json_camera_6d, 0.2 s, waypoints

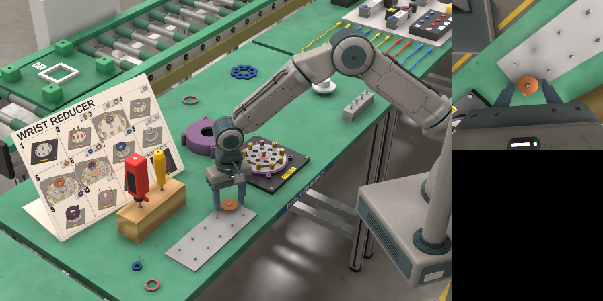R 8 139 1715, 2 81 59, -92 24 -30, 58. Base. Camera 1152, 0 -81 -59
{"arm": {"position": [0.008, 0.139, 1.715], "rotation": [0.384, 0.541, -0.749, -0.923, 0.239, -0.301], "gripper": 0.058}, "base": [0.000, 0.000, 0.000]}

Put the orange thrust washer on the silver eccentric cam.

{"arm": {"position": [0.008, 0.138, 1.715], "rotation": [0.374, 0.543, -0.752, -0.927, 0.232, -0.294], "gripper": 0.003}, "base": [0.000, 0.000, 0.001]}
